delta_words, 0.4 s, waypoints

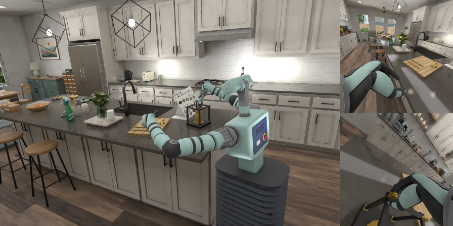R 229 582 1881, 0 100 0, -87 0 -49, 15, tips 13 25 104, 20 53 106, 6 52 106. L -166 536 1375, 36 64 68, 88 0 -47, 13, tips 13 -21 104, 13 -58 106, 6 -37 62. Base. Camera 786, -2 31 95, 100 6 0

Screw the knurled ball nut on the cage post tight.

R right 1 away 1 cw 43 close 15t500503500i499498499m500500500 L right 0 cw 1 close 1t500501500i500501500m500500500 B500499500
